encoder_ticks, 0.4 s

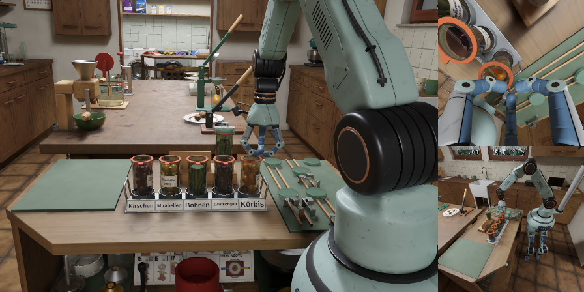R joints 103 35 104 12 47 69, -125 -480 131, 3 4 -100, -100 2 -3, 15, tips 0 -16 132, 13 7 132, -13 8 132. Torso joints 268. Base. Camera 407 341 465, -42 -86 -30, -90 43 3
3219,2441,3228,2190,2580,2834,15,0,-16,132,13,7,132,-13,8,132,268,0,0,2048

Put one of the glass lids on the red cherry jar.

3222,2424,3222,2185,2602,2838,15,0,-15,132,14,7,132,-13,8,132,268,0,0,2048
